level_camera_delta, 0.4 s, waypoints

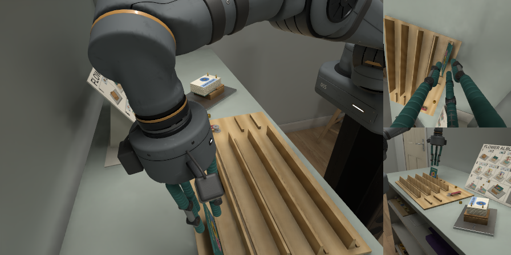R -14 348 238, 16 99 2, -36 8 -93, 30. Camera 461, -5 58 82, 100 9 0

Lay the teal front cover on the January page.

R502524500500500499501
